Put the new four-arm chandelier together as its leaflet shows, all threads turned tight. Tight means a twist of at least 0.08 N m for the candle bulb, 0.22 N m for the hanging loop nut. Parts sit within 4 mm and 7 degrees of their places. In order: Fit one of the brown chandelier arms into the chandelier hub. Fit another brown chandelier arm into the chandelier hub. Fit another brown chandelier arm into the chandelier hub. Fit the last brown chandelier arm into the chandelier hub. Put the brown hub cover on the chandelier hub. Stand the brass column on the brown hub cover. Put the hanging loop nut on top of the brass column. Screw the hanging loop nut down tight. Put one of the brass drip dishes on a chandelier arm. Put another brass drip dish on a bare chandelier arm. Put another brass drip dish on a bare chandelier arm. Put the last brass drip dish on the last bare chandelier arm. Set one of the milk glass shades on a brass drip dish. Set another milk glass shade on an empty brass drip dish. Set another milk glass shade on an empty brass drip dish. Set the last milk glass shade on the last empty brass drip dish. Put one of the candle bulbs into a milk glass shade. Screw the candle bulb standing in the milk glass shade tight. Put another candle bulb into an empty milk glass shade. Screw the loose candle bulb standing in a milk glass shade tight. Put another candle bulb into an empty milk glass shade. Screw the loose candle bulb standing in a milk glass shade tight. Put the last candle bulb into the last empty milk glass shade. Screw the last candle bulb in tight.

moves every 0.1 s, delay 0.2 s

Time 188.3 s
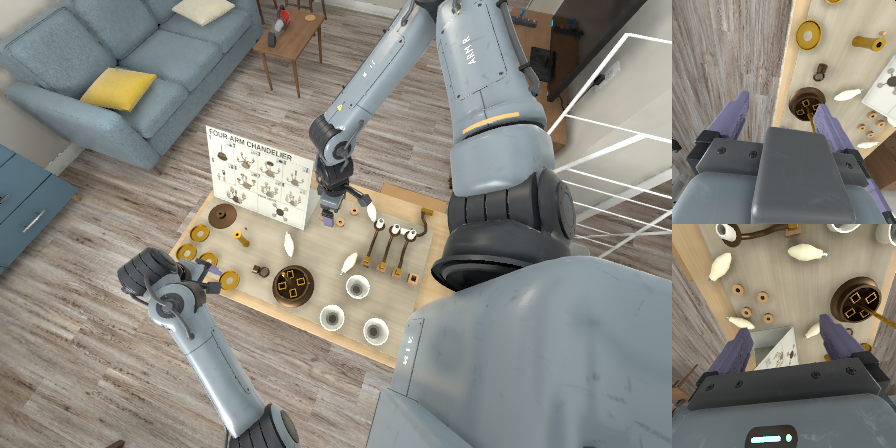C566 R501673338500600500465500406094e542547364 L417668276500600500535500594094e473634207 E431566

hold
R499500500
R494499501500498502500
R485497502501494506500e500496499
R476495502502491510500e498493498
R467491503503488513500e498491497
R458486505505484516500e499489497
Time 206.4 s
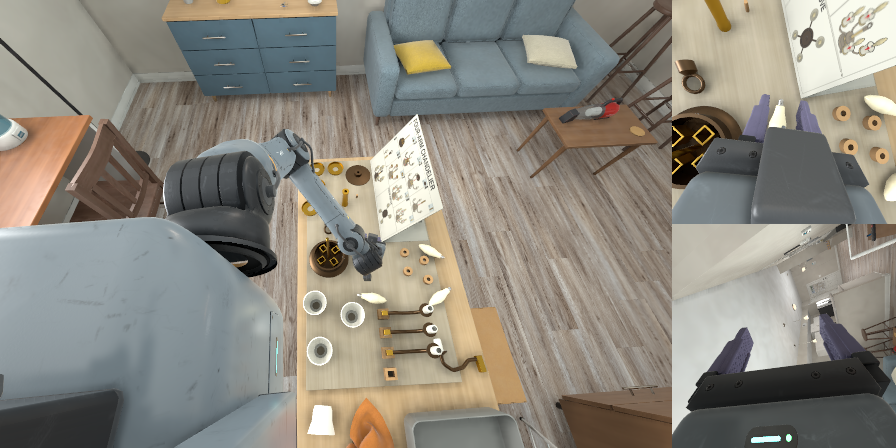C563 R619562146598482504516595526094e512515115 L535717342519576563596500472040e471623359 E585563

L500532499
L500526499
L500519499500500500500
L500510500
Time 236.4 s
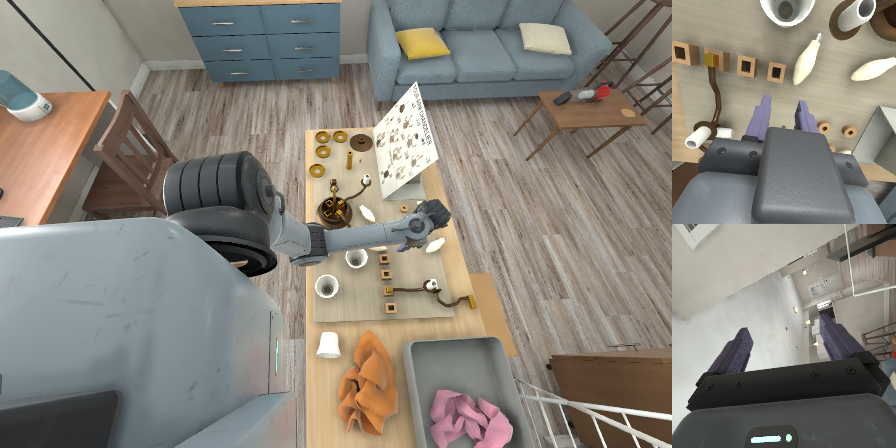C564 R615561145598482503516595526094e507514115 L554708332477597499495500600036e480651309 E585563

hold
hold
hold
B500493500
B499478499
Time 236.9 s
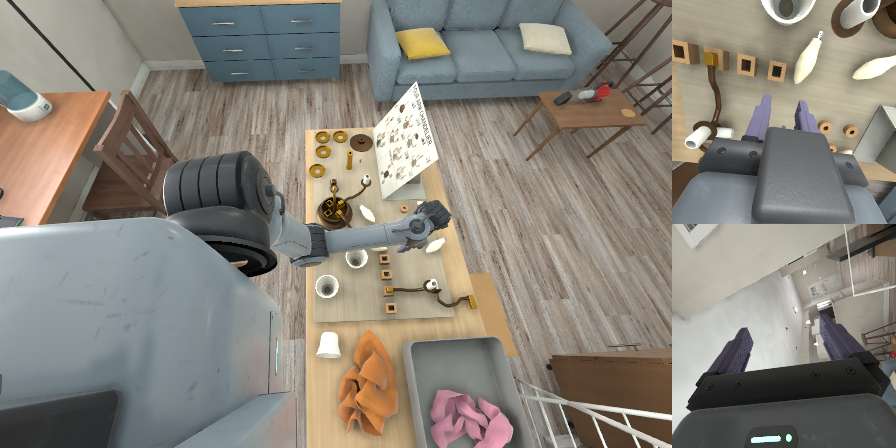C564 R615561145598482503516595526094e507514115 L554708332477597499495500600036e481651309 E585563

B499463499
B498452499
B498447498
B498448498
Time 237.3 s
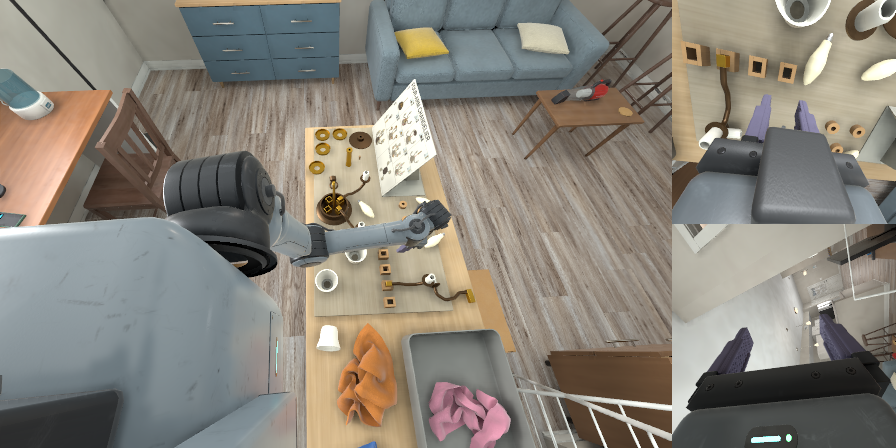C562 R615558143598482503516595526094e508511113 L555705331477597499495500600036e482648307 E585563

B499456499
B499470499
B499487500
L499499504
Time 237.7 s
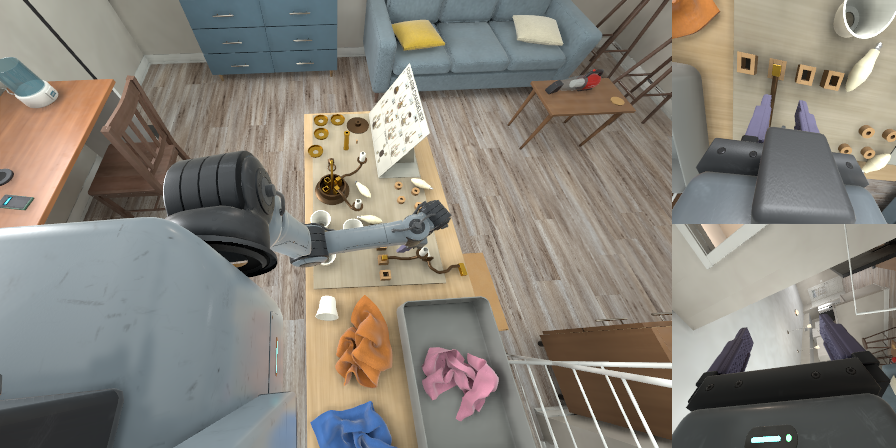C564 R617558143598482504516595525094e510511112 L555706329477597499495500600036e482648305 E585564

hold
hold
hold
hold
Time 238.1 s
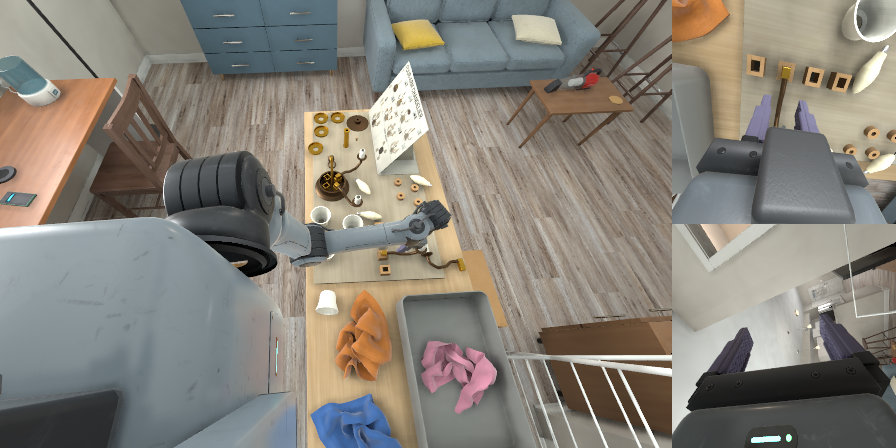C563 R619560145598482504516595526094e512512113 L556707331477597499494500600036e483650306 E585563

hold
L500512500
L500524500
L499530500
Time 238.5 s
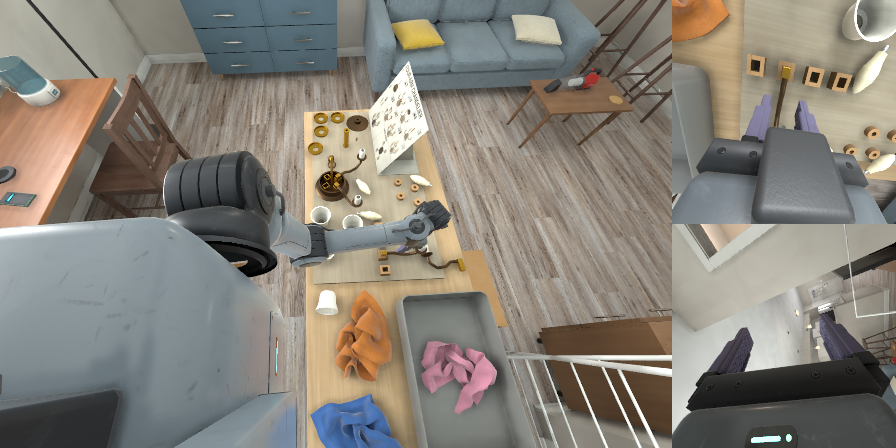C563 R619560144598482504516595526094e512512113 L556707331477597499494500600036e483650306 E585563

L500530501
L500529500
L500526500
L500521500
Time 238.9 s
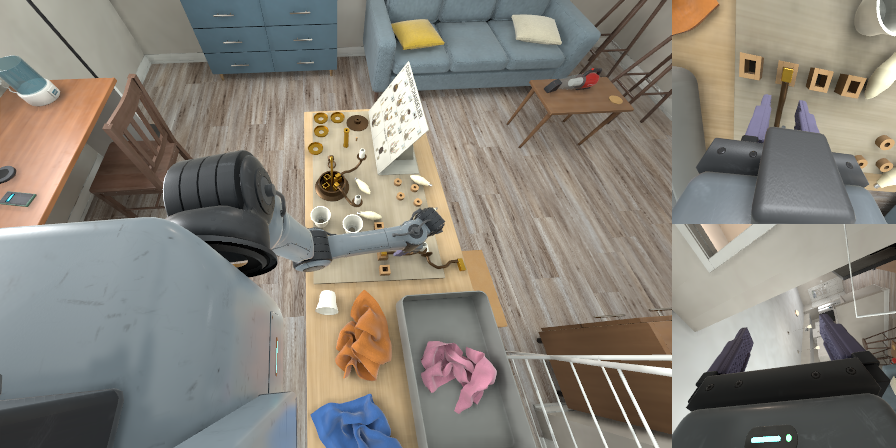C563 R619560144598482504516595526094e512512113 L556719331477597498494500600036e485650303 E585563

L501515500
L501508500
hold
hold
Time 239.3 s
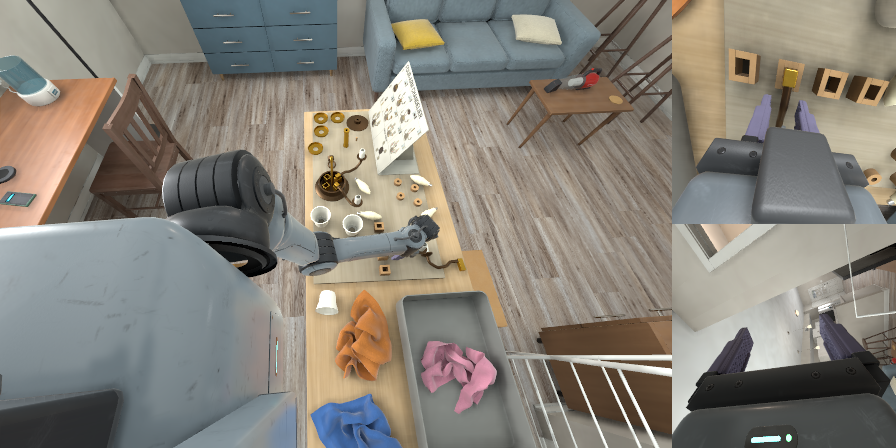C563 R619560144598482504516595526094e512512113 L556729331477597499494500600036e489649301 E585563

hold
L500500500500500500464
hold
hold
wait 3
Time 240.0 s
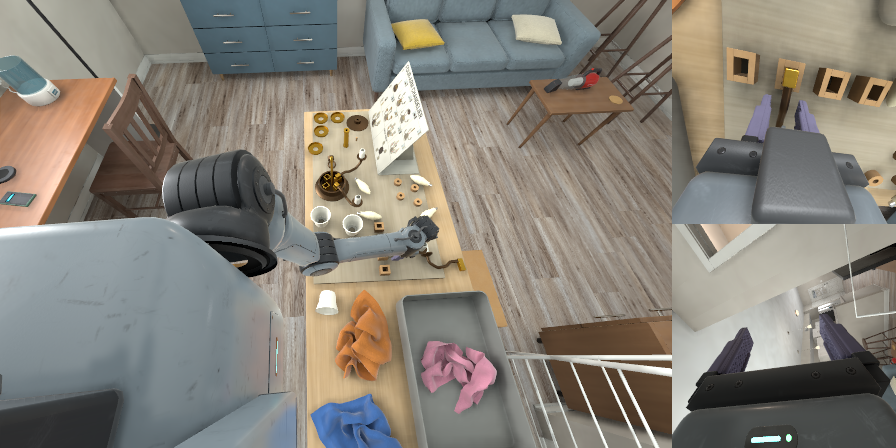C563 R619560144598482504516595526094e512512113 L556729331477597499494500600036e489649301 E585563

hold
hold
L500492500
L499477500
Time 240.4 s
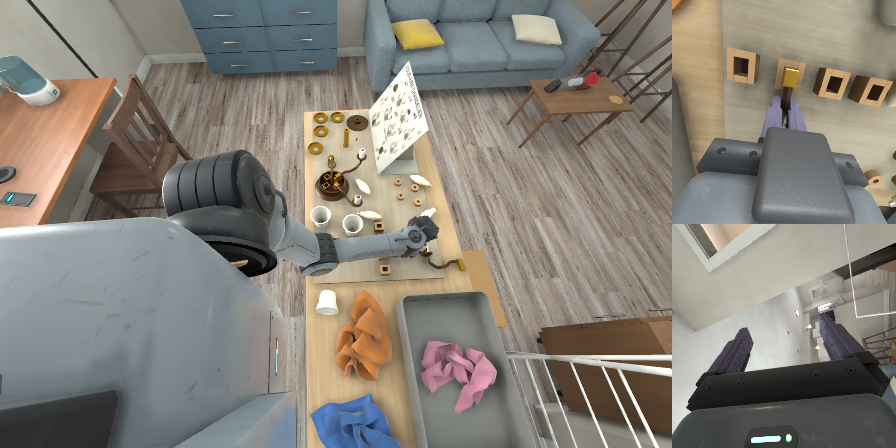C563 R619560144598482504516595526094e512512113 L556729331477597499494500600011e489649301 E585563

L499464501
L500458501
L500461500
L501470499
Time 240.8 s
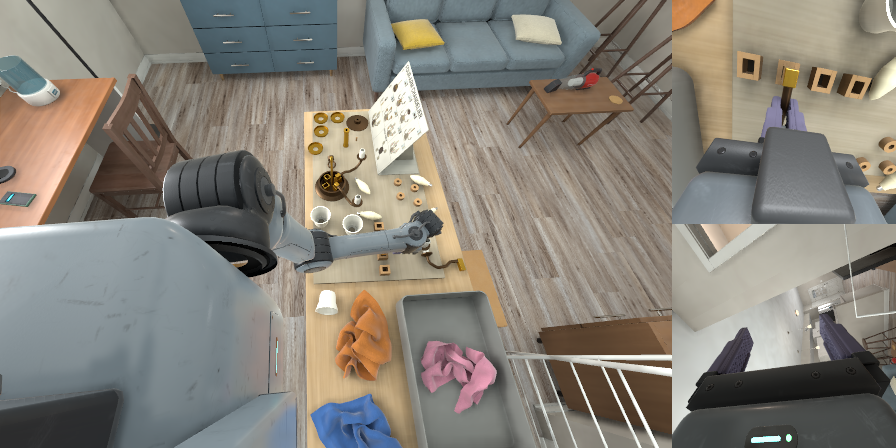C563 R619560144598482504516595526094e511512113 L556718331478597499494500600011e486650303 E585563

L500482500
L500493500
hold
hold
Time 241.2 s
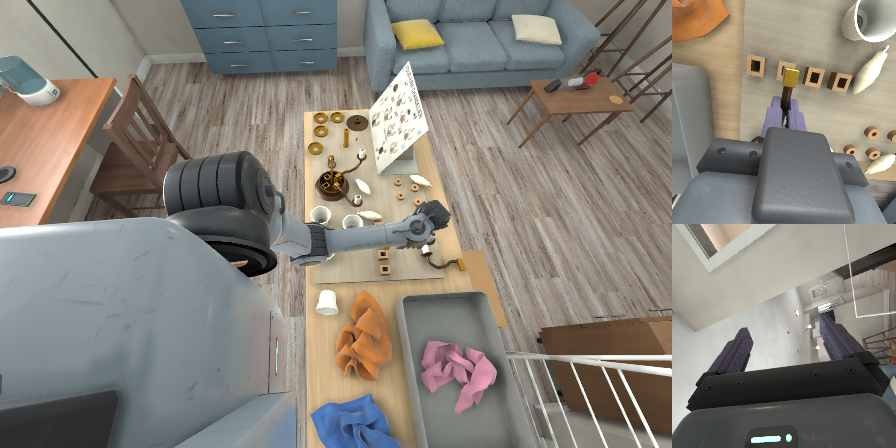C563 R619560144598482504516595526094e511512113 L556707331477597499494500600011e483649307 E585563

R500502500 L500502500
R500509500e500509500 L500509500e498510498
R500516500e499517501 L500516500e498519498
R500519500e498519501 L500519500e499521500
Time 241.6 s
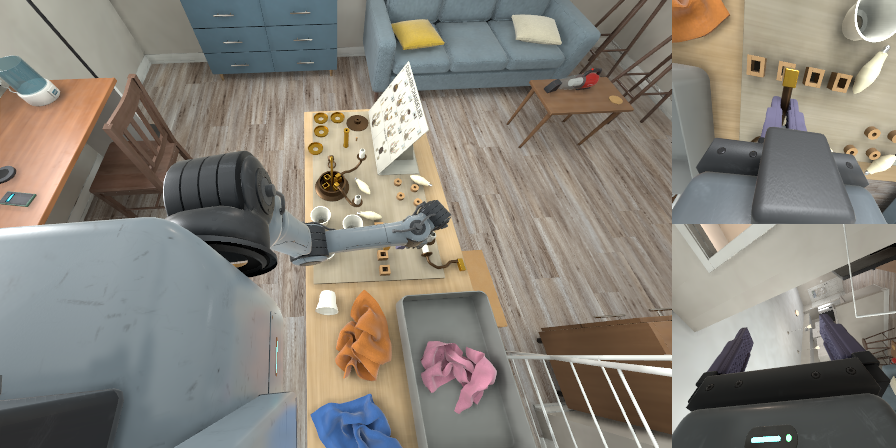C563 R619561144598482504516595526094e512513113 L556708331477597499494500600011e483649307 E585563

R500515500e499516500 L501515500e500517500
R500509500e500509500 L501508500e499510500
hold
hold
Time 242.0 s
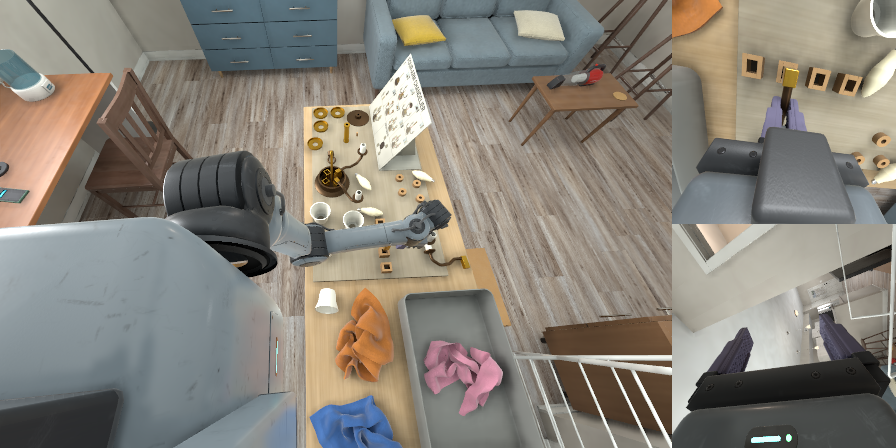C563 R617560147598482503516595526094e509512116 L556707334477597499495500600011e483649310 E585563

hold
hold
L497485502500502499500
L493470507499506499500
L482465518498513498500
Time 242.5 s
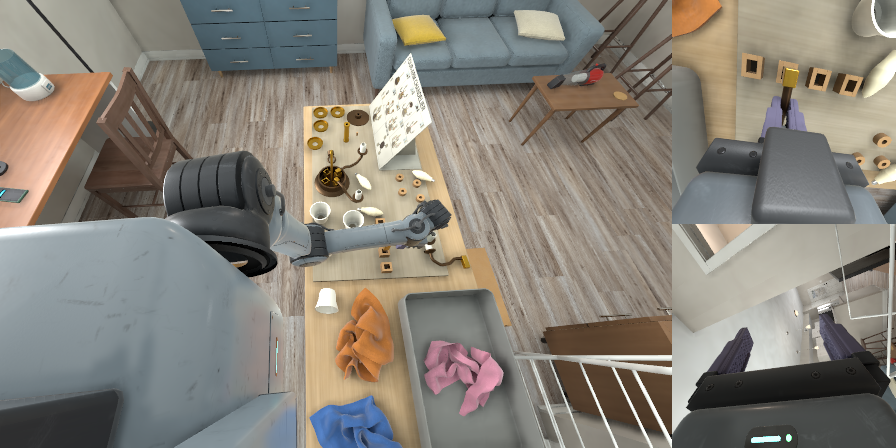C563 R617560147598482503516595526094e509512116 L555706334477597499495500600011e482649310 E585563

L471468528497521497500
L464475533496529496500
L464482534496535495500
L466486533496538495500
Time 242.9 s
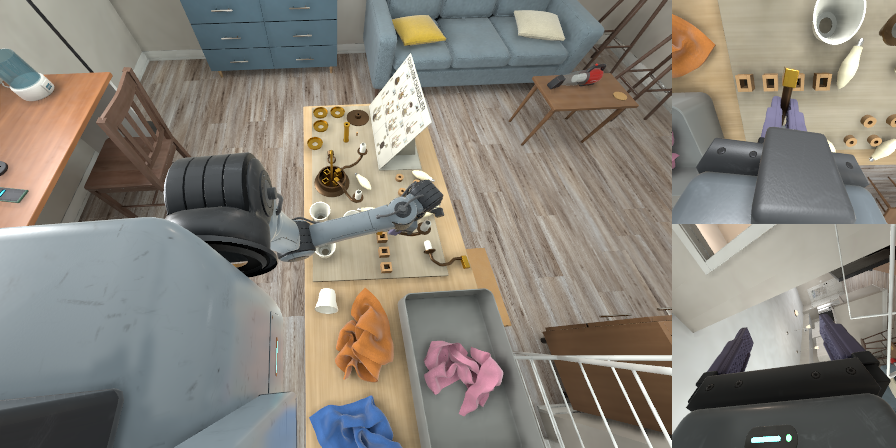C563 R617560147598482504516595526094e509512116 L546691343482598501521503598011e474650314 E585563

L467488532497540496500
L469490531499541496500
L469492530500541496500
L469495530500542496500
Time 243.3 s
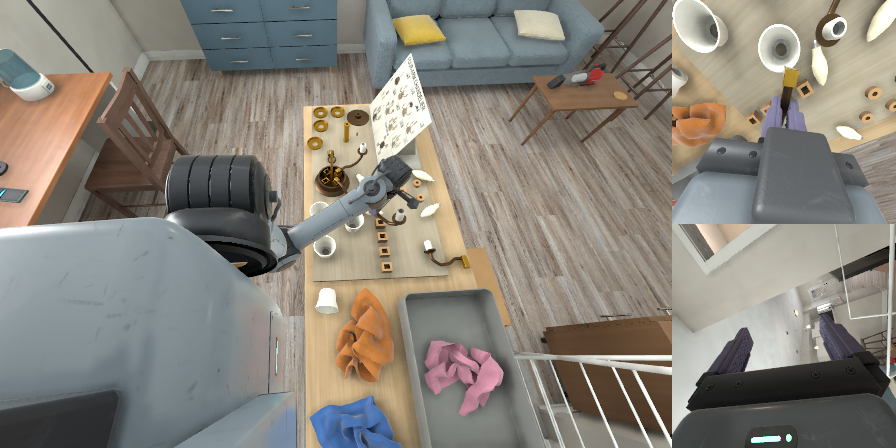C563 R617560147598482504516595526094e509512116 L531685357491599504572504569011e463652308 E585563

L470497530501542496500e511502475
L470500530502542497500e517501478
L470503530503541497500
L468507532505541498500
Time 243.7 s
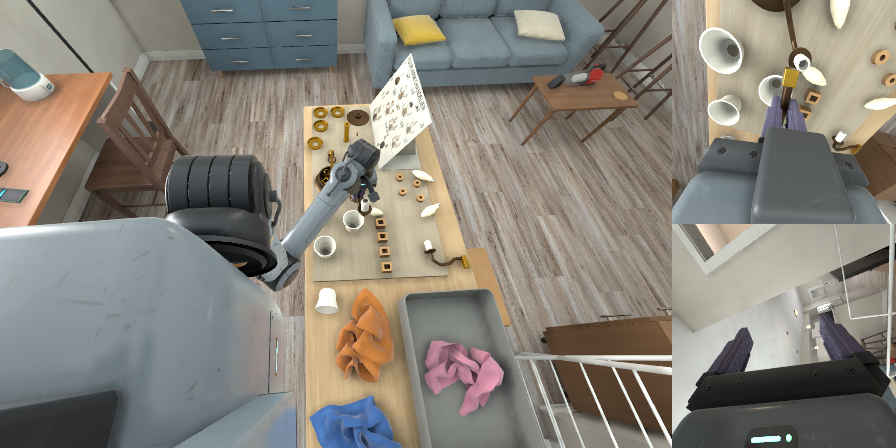C563 R617560147598482503516595526094e509512116 L517683371501600507599498512011e464653297 E585563

L467510533506540498500
L465512535506538499500
L465514536506534499500
L464518536505528499500
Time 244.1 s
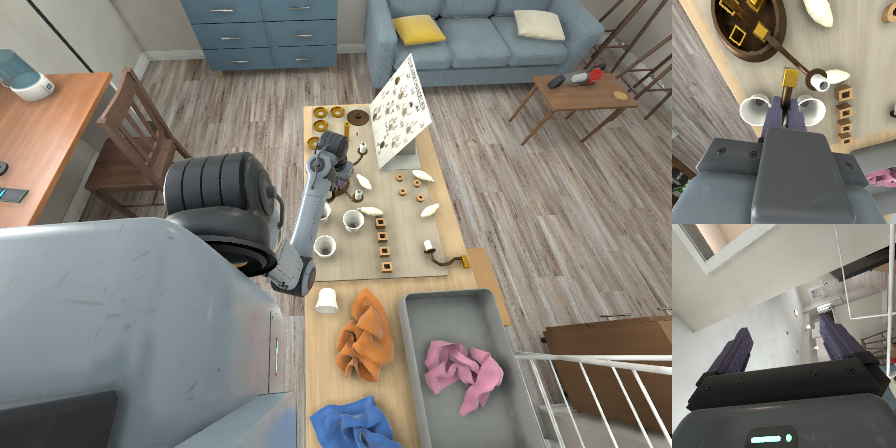C563 R617560147598482503516595526094e509512116 L502687385511599511588496452011e474652293 E585563

L466521533504521500500
L473524527503512500500
L480526521
L488526513501501500500
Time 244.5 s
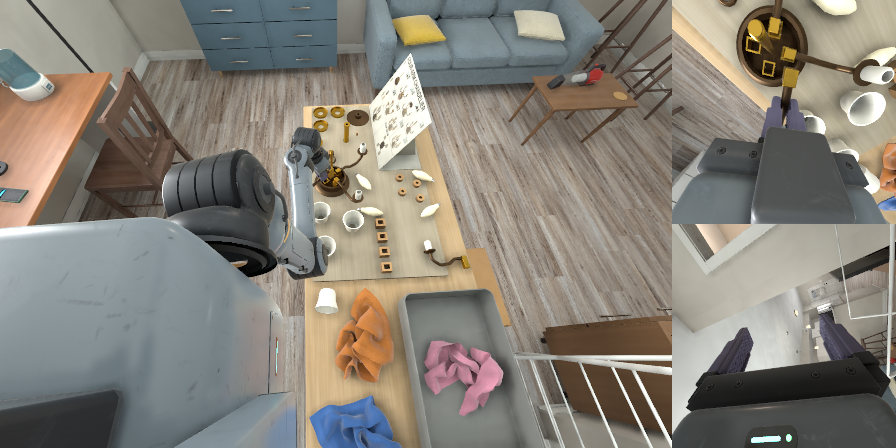C563 R617560147598482504516595526094e509512116 L486695399516598513563499423011e482651302 E585563

L494523507
L498513503
hold
L501499501
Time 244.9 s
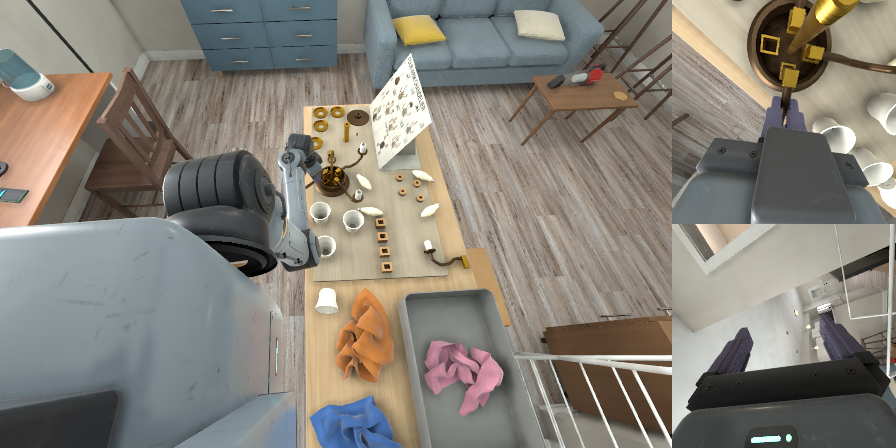C563 R617560147598482503516595526094e509512116 L481706404517598513561500421011e477651308 E585563

hold
hold
hold
L500501500
L500503500499500501500
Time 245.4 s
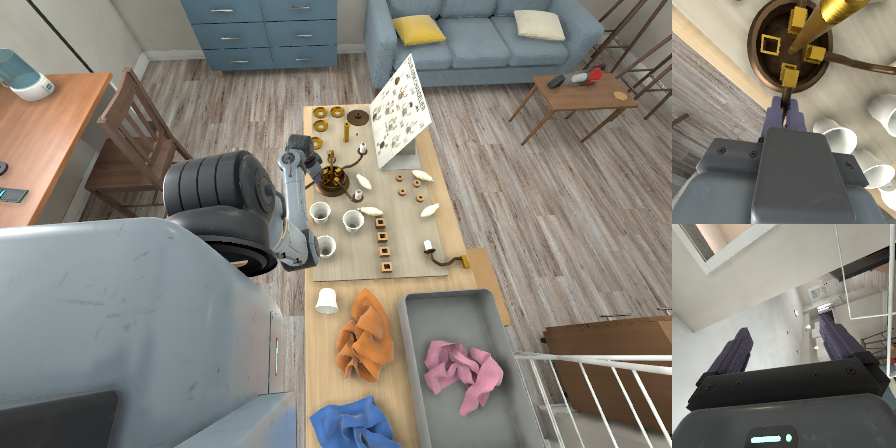C563 R617560147598482503516595526094e509512116 L481706404517598513561500421011e477651308 E585563

L500505500
L500505500
L500506499
L500506499
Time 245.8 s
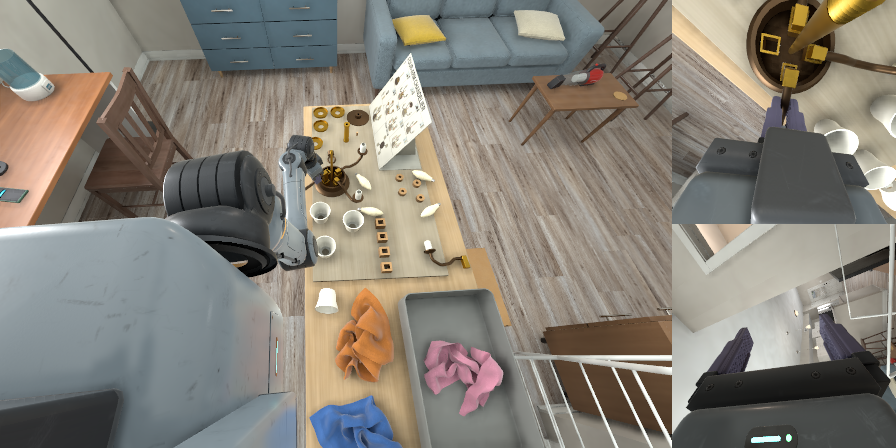C563 R617560147598482503516595526094e509512116 L481708404516598513561500421011e476651308 E585563

L500505500
L500505500
L500506500
L499505500
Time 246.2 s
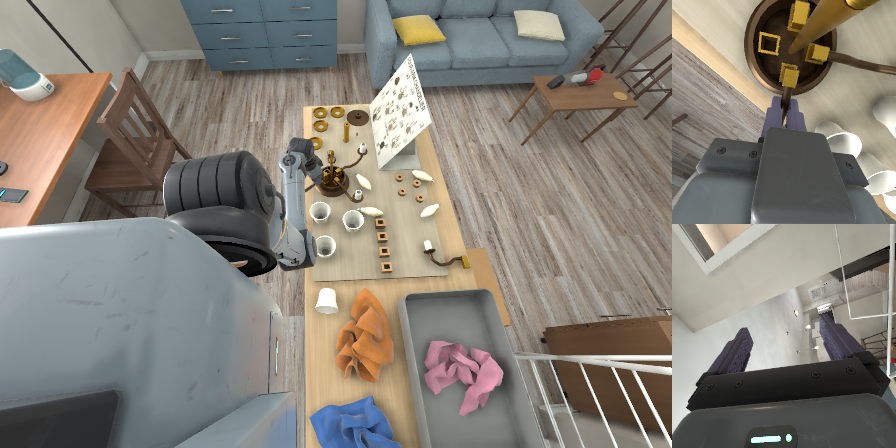C563 R617560147598482503516595526094e509512116 L481711404517598513561500421011e475651308 E585563

L499505500
L500505500
L500505499
L500505500
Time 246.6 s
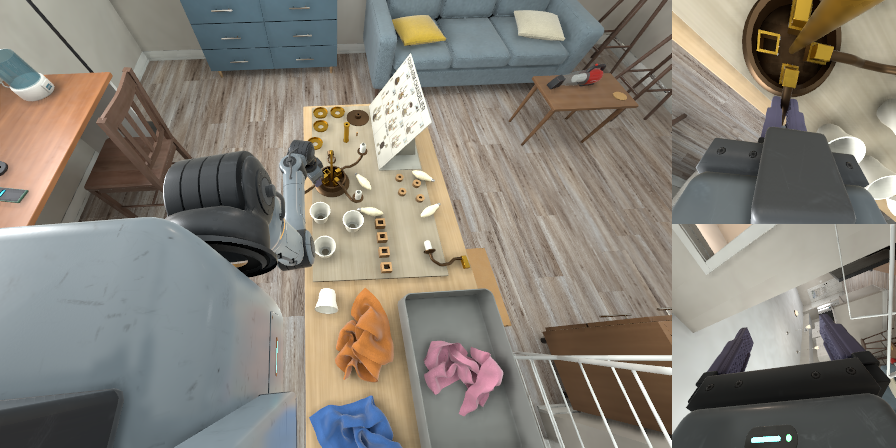C563 R617560147598482503516595526094e509512116 L481713404516598513561500421011e474651308 E585563

L500506500
L500505500
L500505500
L499504500
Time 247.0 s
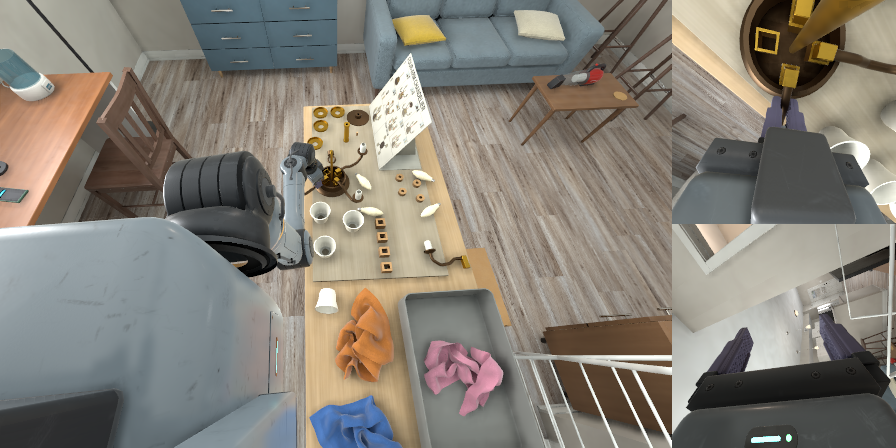C563 R617560147598482503516595526094e509512116 L481716404516598513561500421011e473651308 E585563

hold
hold
L500501500500500501531
hold
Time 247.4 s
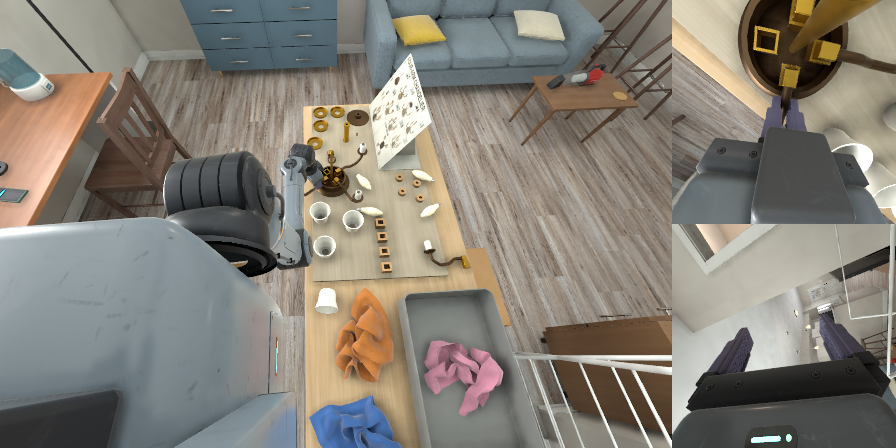C563 R617560147598482503516595526094e509512116 L481717404516598513561500421011e473651309 E585563

hold
hold
hold
hold
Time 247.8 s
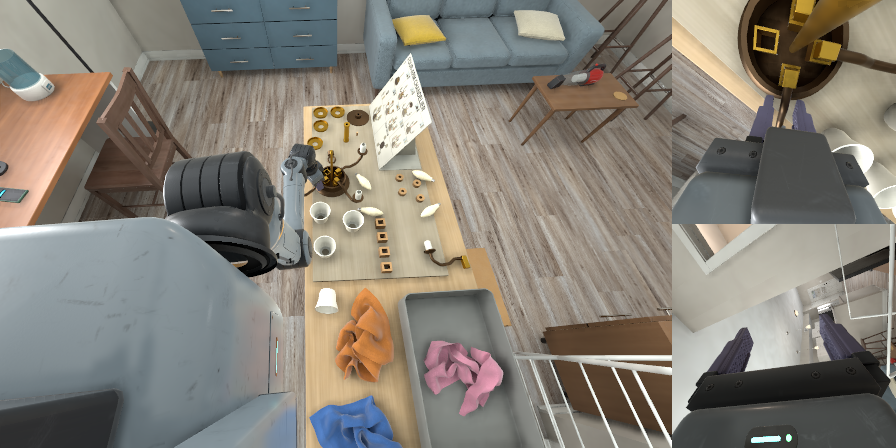C563 R617560147598482503516595526094e509512116 L481717404516598513561500421037e472651308 E585563

L500494500
L500480500
L500467500
L500459500
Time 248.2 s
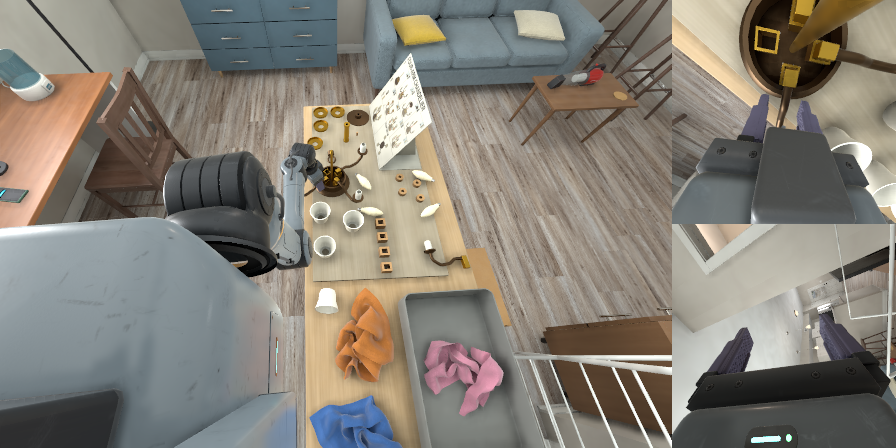C563 R617560147598482503516595526094e509512116 L481715404516598513561501421042e472651308 E585563

L501462500
L500478500
L500493500
hold
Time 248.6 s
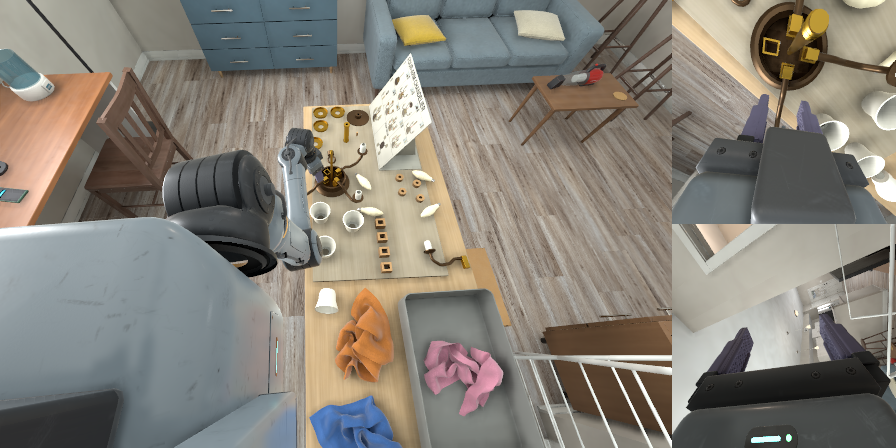C563 R617560147598482503516595526094e509512116 L481699404516598513561501421042e478651308 E585563

hold
hold
R500496500e500496500 L500496500e501496501
R500488500e500489500 L500489500e501488501
R500482500e500482500 L500482501e500481500
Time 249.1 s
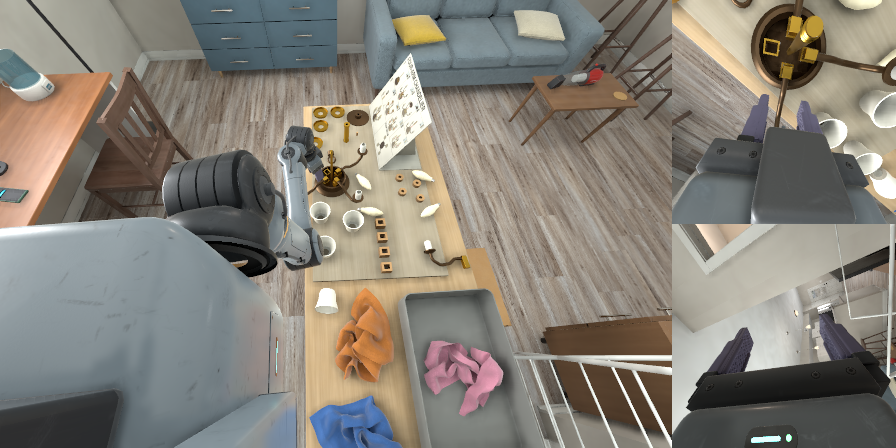C563 R617560147598482503516595526094e509512116 L481698404516598513561500421042e479650308 E585563

R500482500e501481499 L500481500e500480500
R500486500e501486500 L500486500e500485500
Re501493500 L500494500e500493500
hold
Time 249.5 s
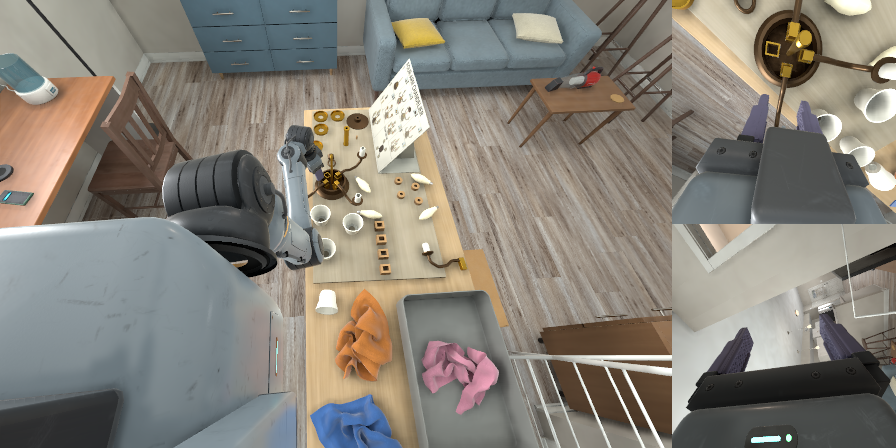C564 R616555144598482503516595526094e508508114 L482694403516598513561500421042e479646307 E585563

hold
hold
hold
L514501491500502500500
L530502482501505501500
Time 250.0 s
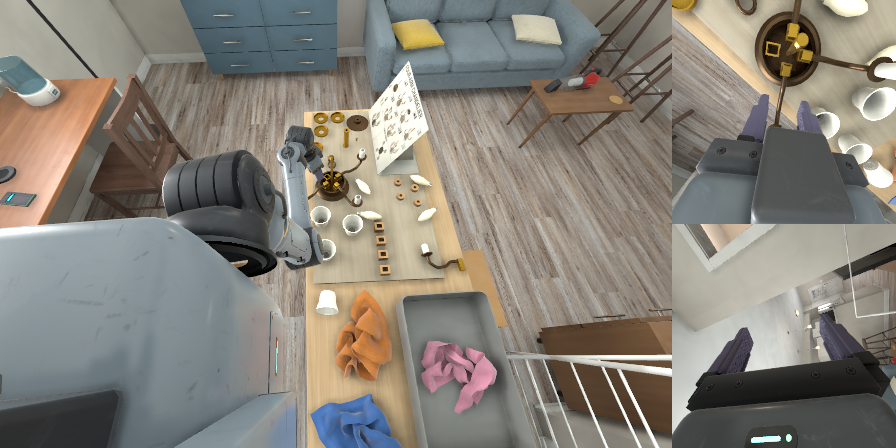C563 R619560144598482504516595526094e512512113 L481699401516598513562500422042e480650305 E585563

L543503474501511502500
L549503470501519504500
L552503469502527505500
L551503468502532505500
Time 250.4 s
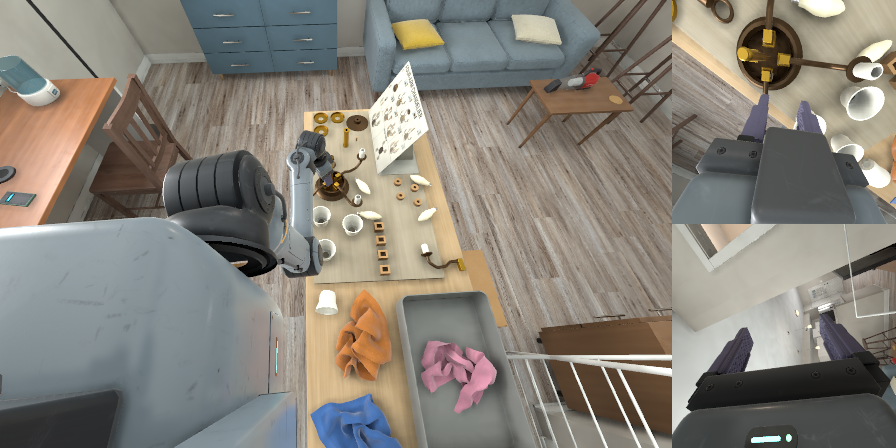C563 R619560144598482504516595526094e512512113 L492699394515598512555502416042e480651298 E585563

L549503469502536505500
L548503471502539506500
L546503472501540506500
L545502473500541505500
